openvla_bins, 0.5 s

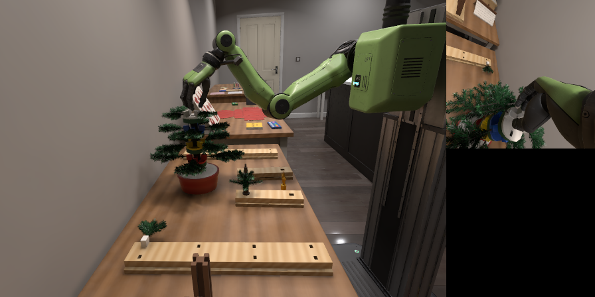R -93 -149 837, -13 84 52, -75 26 -60, 25, tips 15 27 125, 24 67 125, 6 67 125, -10 41 66. Base. Camera 1170, -5 -94 -32

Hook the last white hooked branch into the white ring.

105 101 165 118 181 141 67 128 128 128 128 128 128 128 128 128 128 128 128 128 128 128
